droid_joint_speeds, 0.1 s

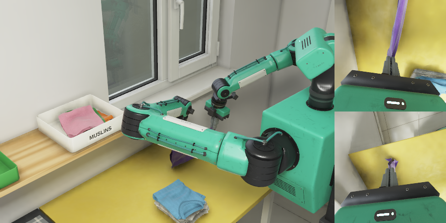R joints 100 35 -118 99 86 -63 -25, 623 -176 904, 15 0 -99, -99 -1 -15, 2. L joints 95 23 -111 94 84 -69 -17, 623 74 905, 15 1 -99, -99 0 -15, 2. Torso joints 650. Base. Camera -458 1077 1907, 65 -58 -49, -67 -75 0

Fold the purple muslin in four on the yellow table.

[0.02, 0.06, -0.17, 0.31, -0.41, 0.19, 0.41, 1.00, -0.03, 0.06, -0.10, 0.28, -0.33, 0.11, 0.29, 1.00, -0.005, 0.000, 0.000, 0.00]
